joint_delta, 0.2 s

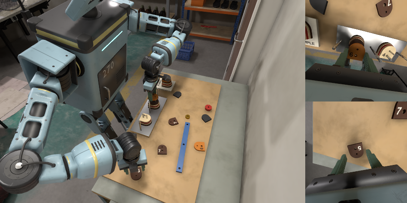R joints 81 71 -100 122 -111 70 -68, 328 -337 58, 0 0 -100, 84 55 0, 60. L joints 88 24 -102 130 71 -84 -73, 255 63 111, 0 0 -100, -1 -100 0, 46. Torso joints 508. Base. Camera 546 -603 840, -27 62 -73, 93 37 -4

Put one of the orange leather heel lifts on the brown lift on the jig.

R500499500500499501502500 L497500498499496501501491 B500500500
